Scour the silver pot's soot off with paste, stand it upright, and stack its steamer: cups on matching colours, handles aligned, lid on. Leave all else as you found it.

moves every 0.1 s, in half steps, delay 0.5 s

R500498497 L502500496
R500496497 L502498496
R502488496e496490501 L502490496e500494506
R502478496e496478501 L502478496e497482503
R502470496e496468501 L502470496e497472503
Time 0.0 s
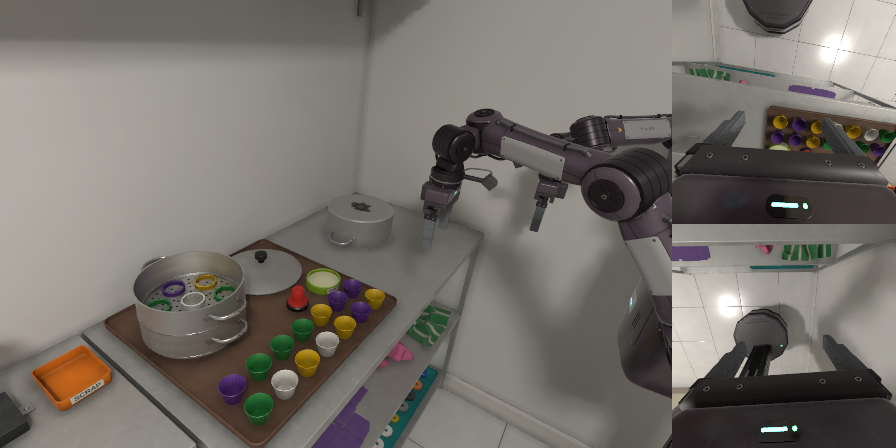C526 R643613497500600500551500586110e720543497 L558603448500600500448500414110e610545390

R502462496e494462500 L502464496e500466506
R500454497e493458498 L502454496e504464510
R501446499e493454495 L503446497e508462515
R501448499e495454497 L500450497e504462510
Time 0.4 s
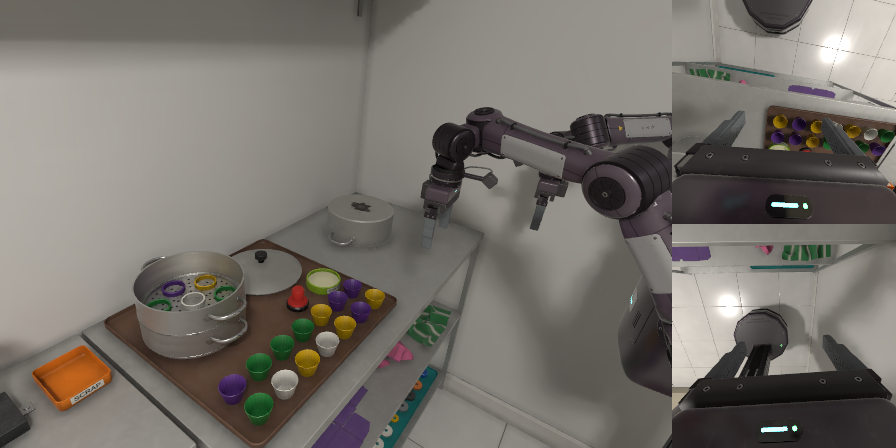C526 R643611497500600500551500586110e720542497 L558601448500600500448500414110e610544390

R500452497e493454498 L500454497e500460506
R500456497e494456500 L502458496e498460504
R502458496e496458501 L502458496e500460503
R502458496e496458501 L502458496e498460504
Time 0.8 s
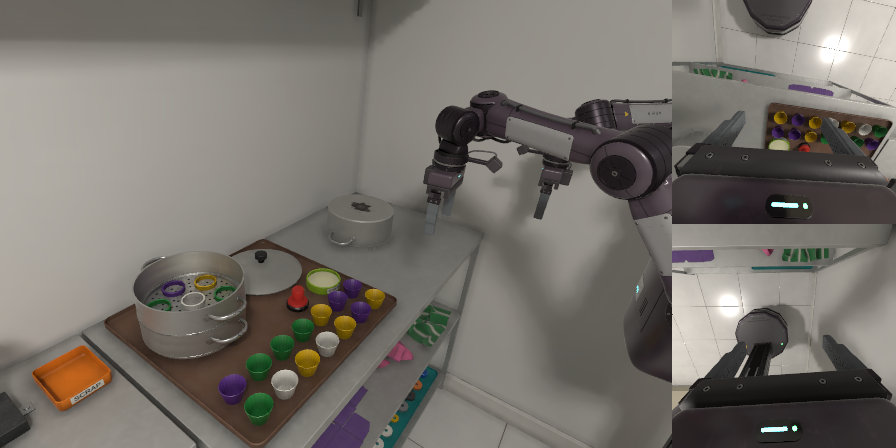C526 R643602497500600500551500586110e720534496 L558592447500600500448500414110e610536391

R500456497e494456500 L502456496e498462504
R500456497e494456500 L502456496e498462504
R502456496e494456500 L502456496e500462506
R502456496e493456501 L502456496e500462506
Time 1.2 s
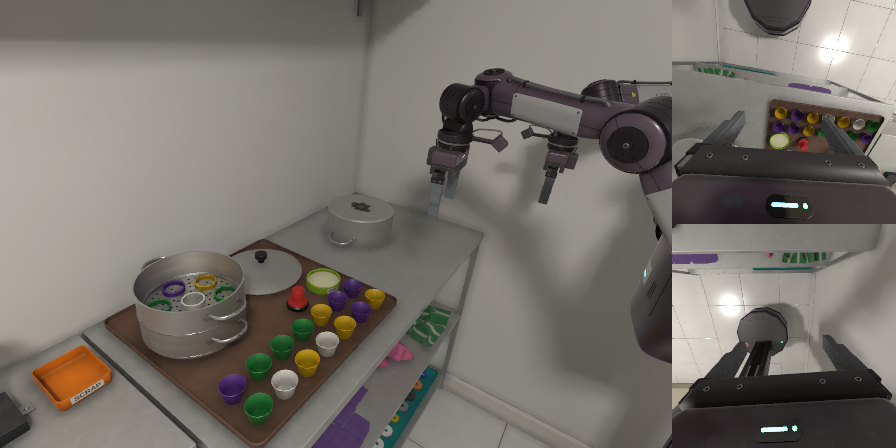C526 R643592498500600500551500586110e720523496 L558582448500600500448500414110e611526391

R500452497e494456500 L502454496e500460506
R500454497e494456500 L502456496e500460503
R502456496e494458502 L502458496e498460504
R502456496e494458502 L502458496e500462506
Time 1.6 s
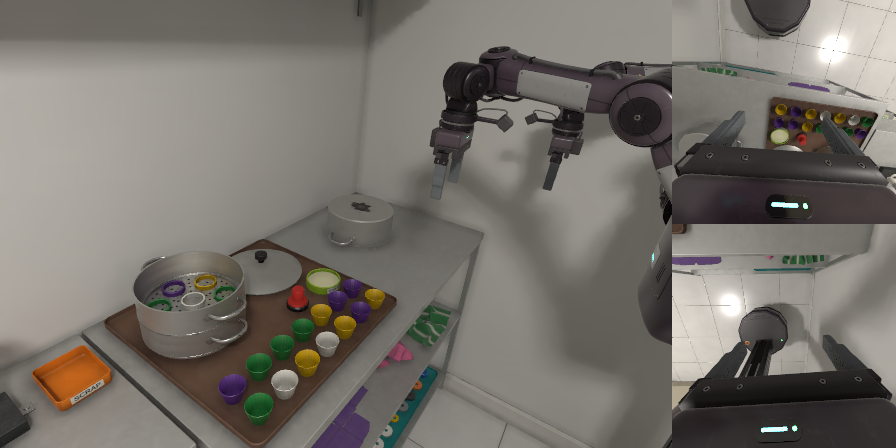C526 R643582497500600500551500586110e720514496 L558572448500600500448500414110e611516391

R502456496e494456500 L502458496e500462506
R500456497e493456498 L502456496e500462506
R500454497e494456500 L502454496e500460506
R502454496e494456500 L502456496e500460506
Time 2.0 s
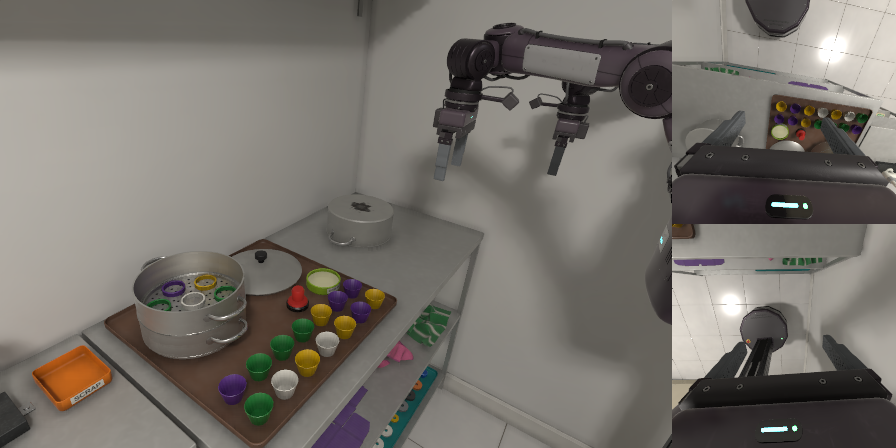C526 R643572497500600500551500586110e720504496 L558562448500600500448500414110e611507391

R502460496e494458502 L502462496e497460503
R502468496e494462508 L502470496e489462496
R500478497e494474505 L502478496e490476498
R500488497e493486501 L500490494e497492503
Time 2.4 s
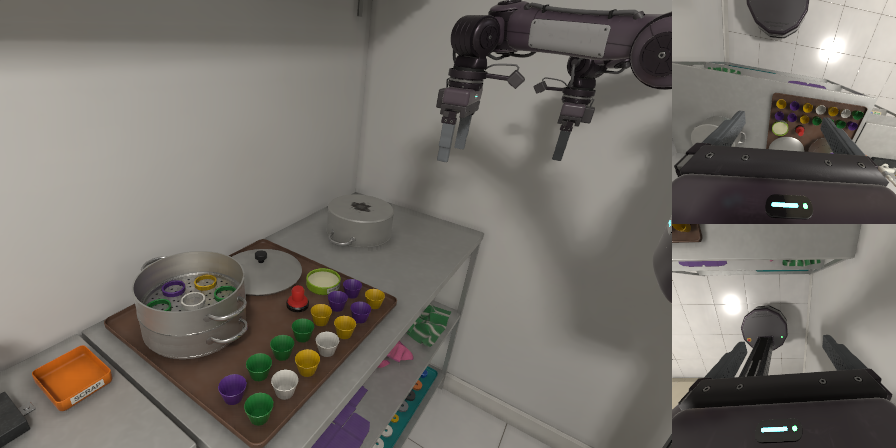C526 R643561498500600500551500586110e720492496 L558551448500600500448500414110e611494391

Le501502507
hold
hold
hold
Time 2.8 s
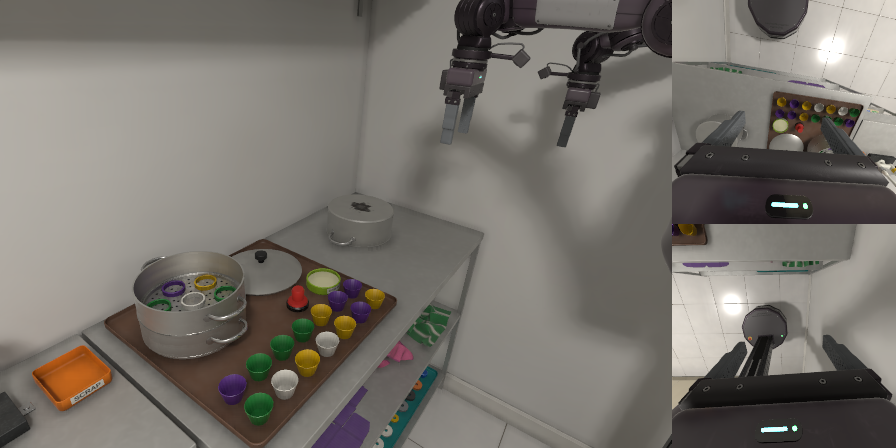C526 R643554497500600500551500586110e720484497 L558544448500600500448500414110e609486390

B502502495
B506505486
B511509475
B515512465
B519516457
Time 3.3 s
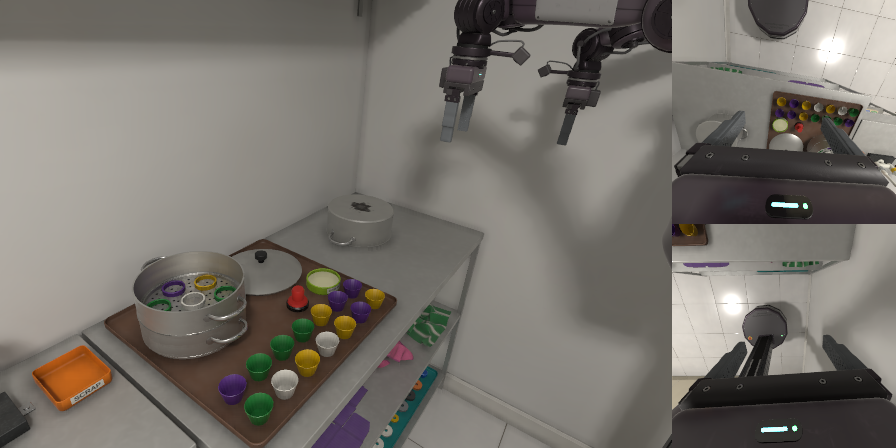C526 R643554498500600500551500586110e720484497 L558544448500600500448500414110e609486390

B522518449
B526520441
B529522435
B531524430
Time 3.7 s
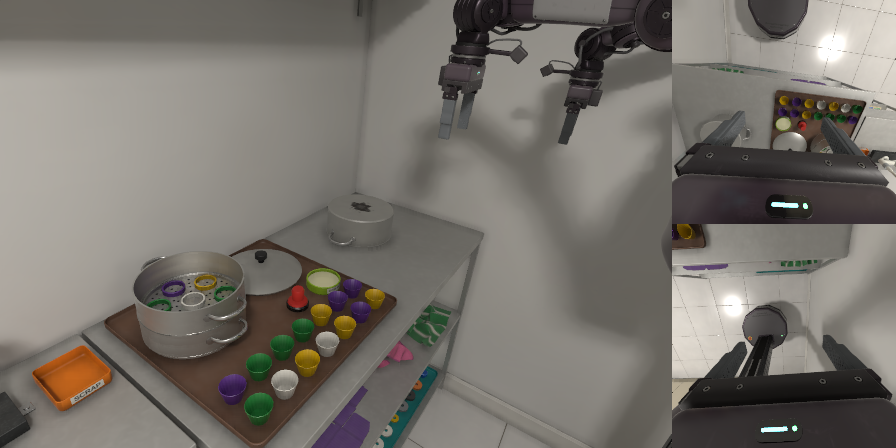C526 R645554499500600500555500584110e721483495 L558543452499600500445500417110e606486393

B532525426
B533526423
B534526422
B535526422
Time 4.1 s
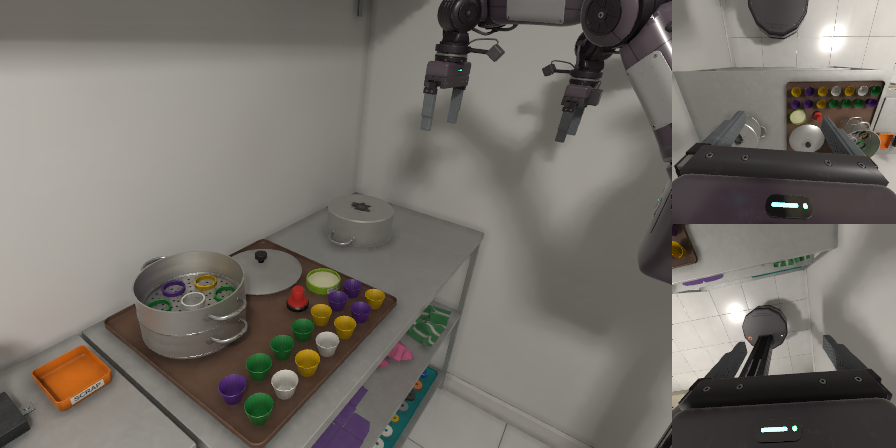C526 R648554503500600500567500574110e723483488 L555544471500600500433500426110e594486405

B534526423
B533525426
B531524430
B528522435
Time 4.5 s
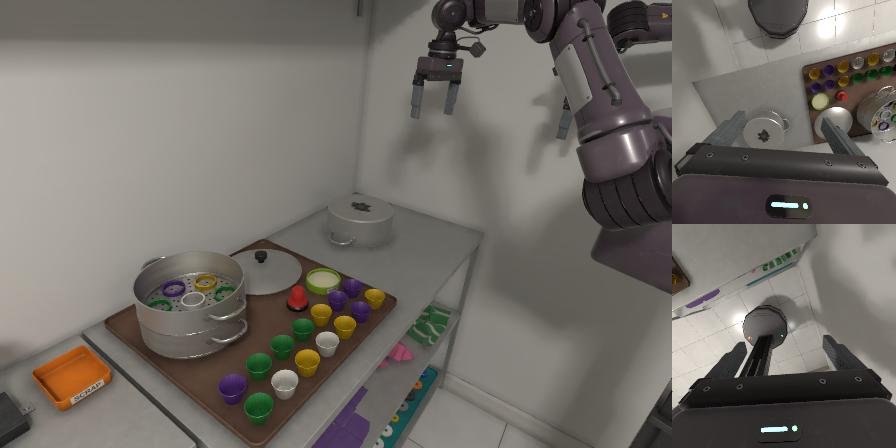C526 R655554509500600500582500557110e725483476 L557544498500600500418500443110e581486425

B525520441
B522518448
B519515456
B515512466
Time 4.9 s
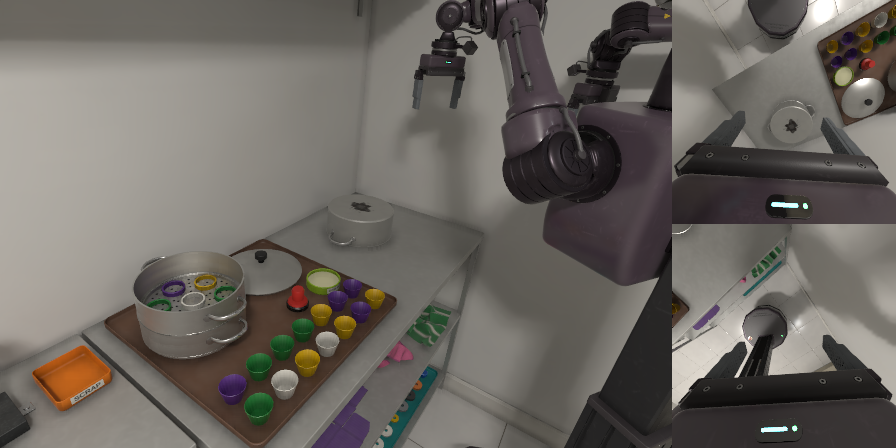C526 R664554512500600500593500536110e724484464 L566544525500600500407500464110e571486449

B510509476
B506505485
hold
hold
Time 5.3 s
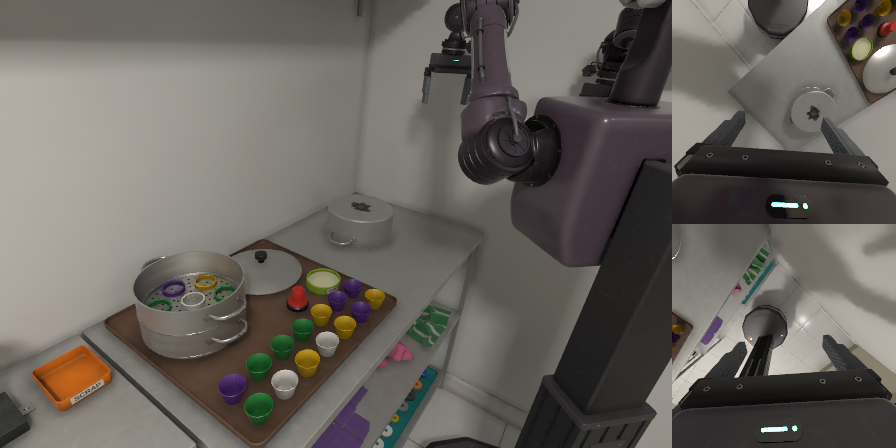C526 R672554514500600500599500516110e721484454 L579544546500600500401500484110e568485471

hold
hold
hold
R497502500500498500497 L493504498500502500496
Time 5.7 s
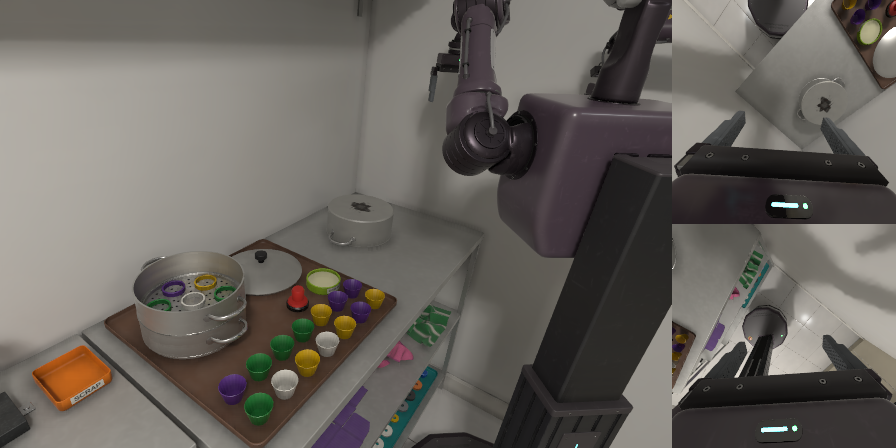C526 R674554514500600500600500510110e720484451 L584544553500600500400500491110e568485477

R501510499504490504500 L484514490498510504500
R507522499506478510489 L470528481495518507488e476492491
R509542498510464518500e549542486 L454546472493532507500e460484482
R500556497516452524479e558556478 L437562465493544507491e446488484
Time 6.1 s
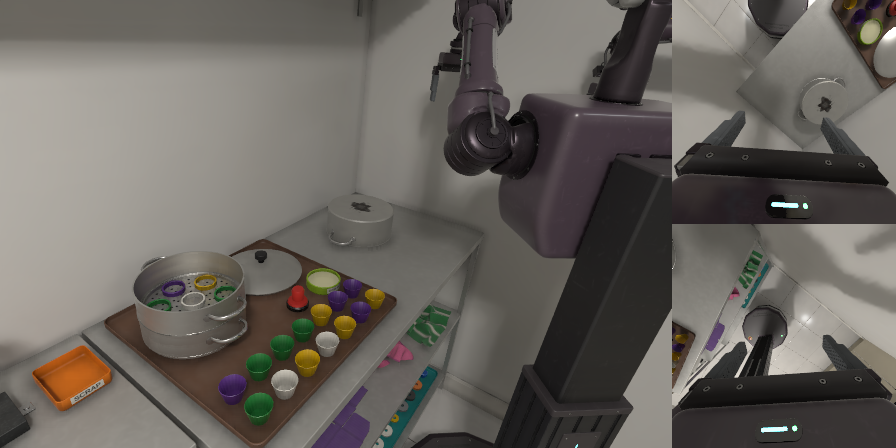C526 R675554513500600500600500510110e720484451 L584543552500600500400500491110e568485477

R482564495519444528500e566576484 L425572457493552504500
R465568494524440530489 L419576454492556499491e414508490
R447566491528442531500 L418578452493556495500e398522494
R433560487529444533487 L421576450495556491492e389532489
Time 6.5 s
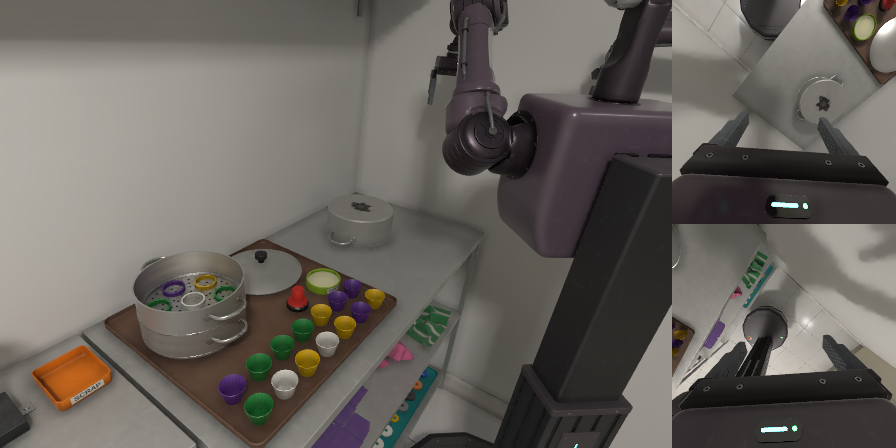C526 R675557514496600502598504518110e724487451 L581547551497600498400497498098e565484476

R422552481532444533500 L424576447498556489500e382544481
R416546478533446532483 L427572447502552487491e386554473
R416538478534452529500e514650531 L435564451505544488500e399558467
R422530478532460525500e498646528 L442558455506538489500e413560465
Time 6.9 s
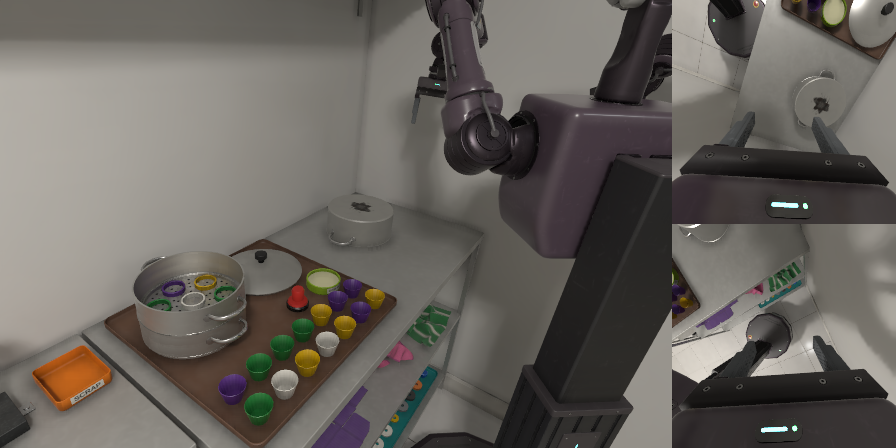C526 R673571514473596509580517558078e739504447 L566562542493600494407495536080e548483471

R425532478533460522479e486620520 L442560455508536491492e420564458
R414540475537454521500e476606524 L438566448509538492500e417580445
R403548471540450518492e462606539 L436572442510540491497e415602434
R398554470540446510500e442608559 L436576439512538492500e423620421
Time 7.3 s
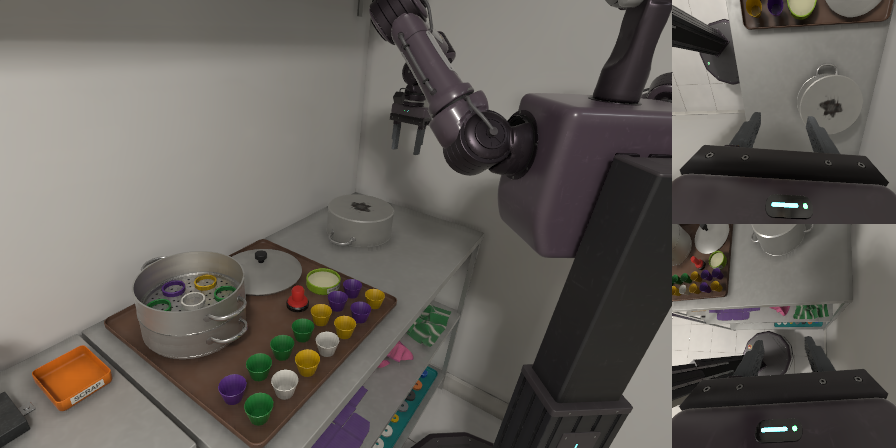C526 R654584510442580512538514591048e749542452 L548581530499600496433503574063e516495463

R401554467541442501500 L434576438513534497500e440624414
R407550462540440494500 L435574435514532501500e459622403
R416544459539440490500 L438572432513530502500
R426536459539440487500e420516597 L439570428511526506500e498586398
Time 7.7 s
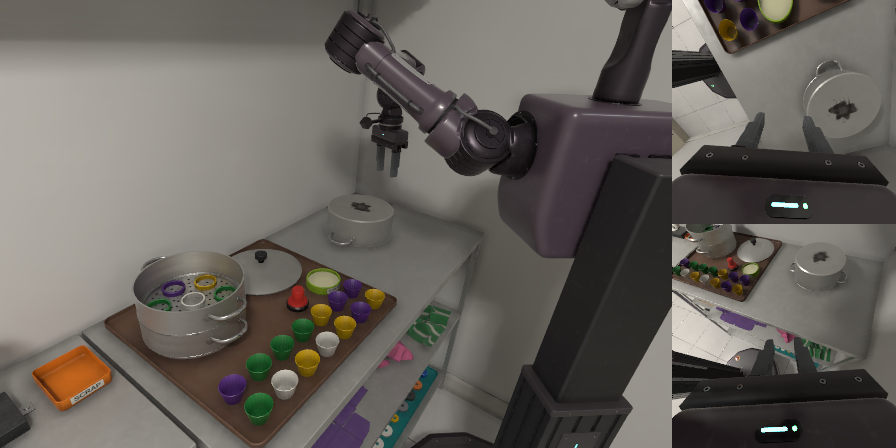C526 R635593505425566509505492600026e744567457 L535596520506600501458501591052e497514450

R437530459539440484500e434470606 L438568427509524510500e509558401
R450528464541442483500e434452601 L434566422506522513500e514526407
R458526468542444481500e429442595 L435562424503522516500e519502416
R465526472542444481500e424432589 L434560419500520518500e525494425
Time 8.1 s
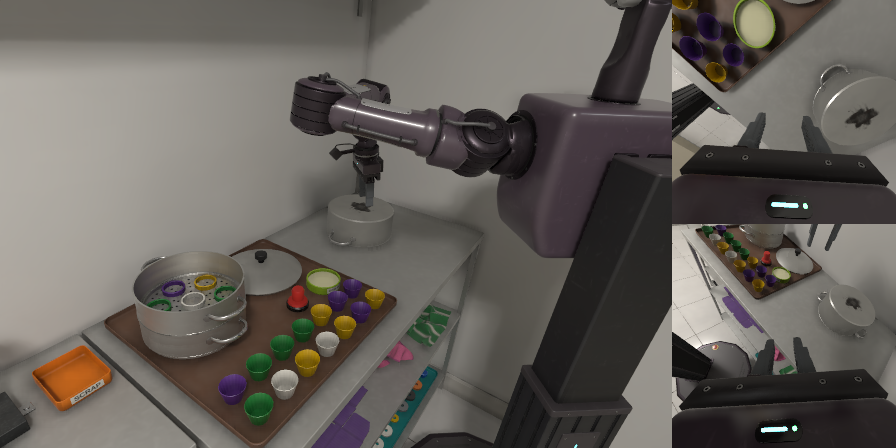C526 R613605498424565494462464585026e726585474 L520613506510599509483492598052e488541428

R473522481541448480500e424422577 L433558418499520520500
R482518486538454483500e425418561 L432554416494520521500
R489514491532462485500e435424544 L434550417492518521500
R495510494523474487500e451444530 L441542424492514521500
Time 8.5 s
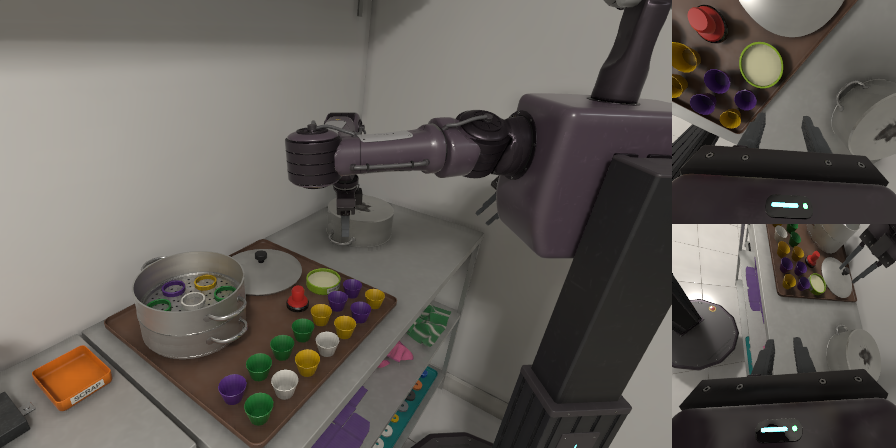C526 R600611491436575485430450551026e715580491 L507626492505599514499486599052e490549411

R499504499515484492500e468470515 L450532435492512518500
L466520453492508512500
R503500497 L479510470495504507500
L492504488498502504500
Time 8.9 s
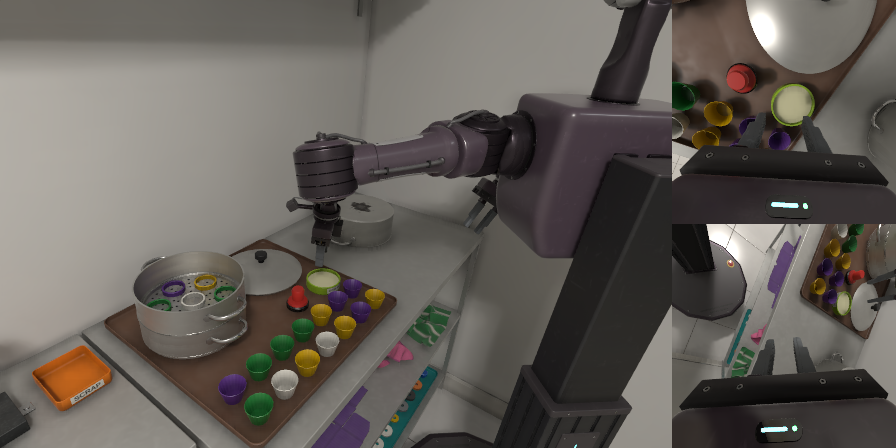C526 R594616486453587488412453503026e698563508 L492640474493599512516489598052e496548395

L500500494
hold
hold
hold
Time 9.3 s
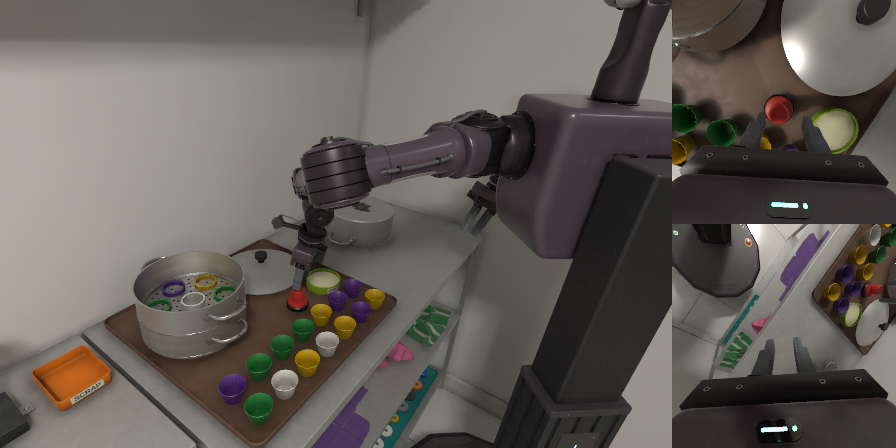C526 R592618486460591493410460485026e691556512 L480648459481598506527499596052e500547388

hold
R504498496 L504496499
L506496498
hold
R503498497
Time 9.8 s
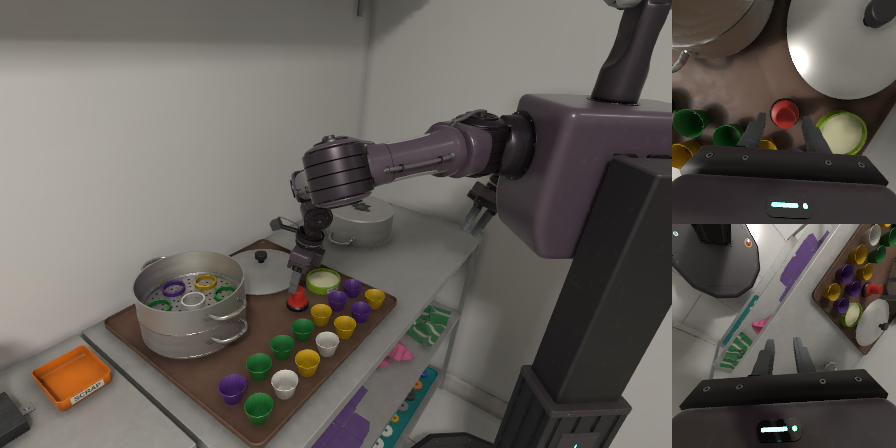C526 R592618486460591493410459485026e691556512 L479648458480598506527500596052e500546388

L501498499
hold
L500508503
L498518504500500500497
L498530504
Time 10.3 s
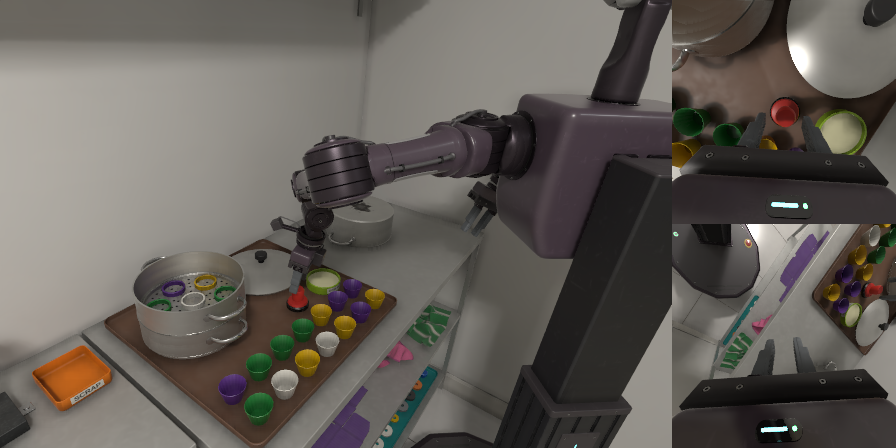C526 R593618486460591493410459485026e691556512 L480648458480598506527500596052e500546387

L500538500
L501534499e491508514
L503524497
L503512497
hold
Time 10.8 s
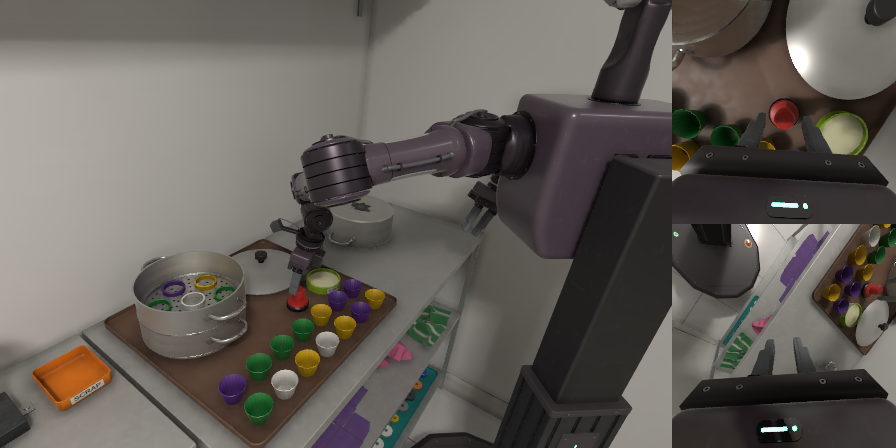C526 R593618486460591493410459485026e691556512 L479650459480598506527500596052e499546389

hold
L503498497500502500460
L501498499500502500460
L501498499500500500460
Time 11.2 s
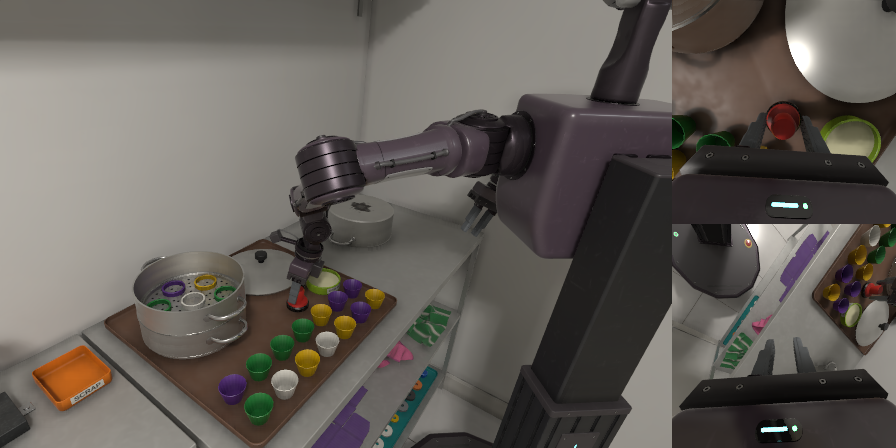C526 R593618486460591493410459485026e691556512 L479658459480598505527500596049e497547393

L501498499500500500460
L503498497500500500490
L503498497500500500490
L501496499500500500490
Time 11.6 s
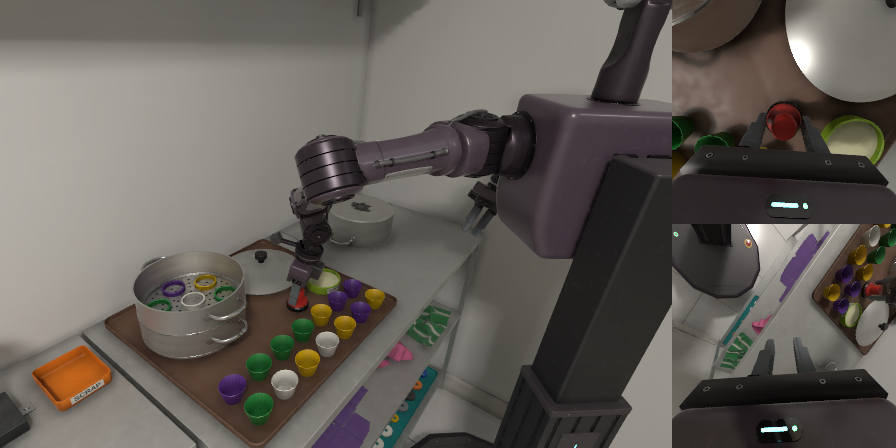C526 R593618486460591493410459485026e691556512 L479658459480598506528500596044e497547393

L501484499
L501470499
L505454503
L511442509
L518450524e495502507
L527466540e484508530
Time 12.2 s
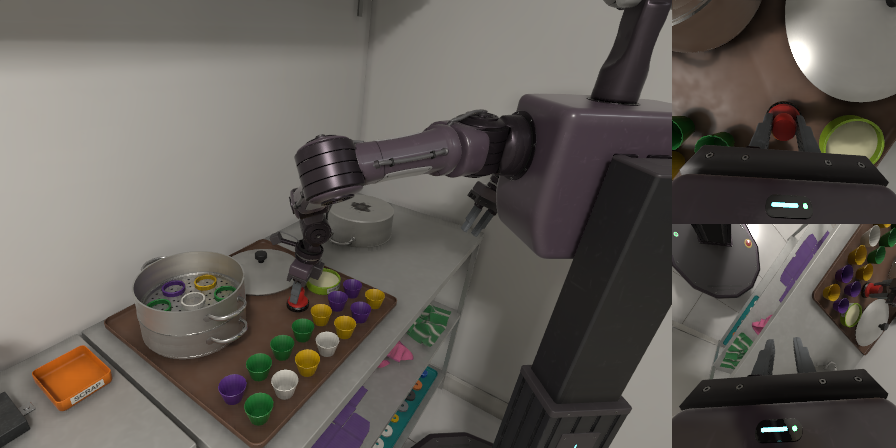C526 R593618486460591493410459485026e691556512 L479658459480598505528500596032e497547393

L539486559e471504561
L549502574e462498587
L549510574e466496597
L546512564
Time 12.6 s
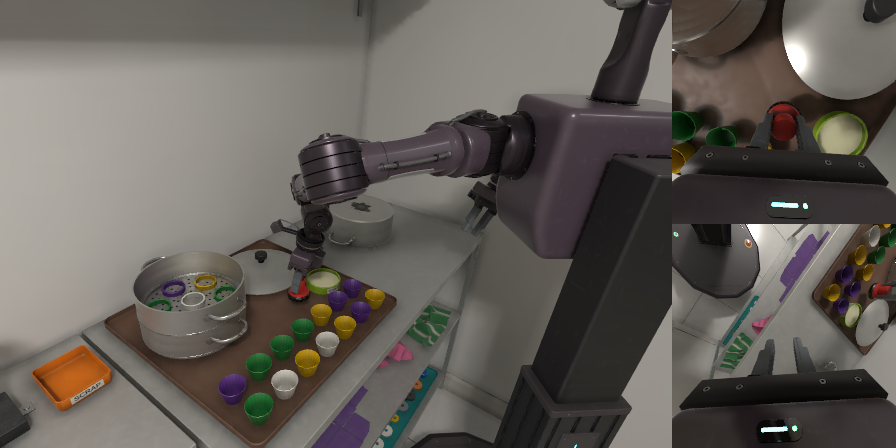C526 R593618486460591493410459485026e691556512 L480649460480598506528500596032e499546390

L536512543
L524506527
L513502512
L505500503
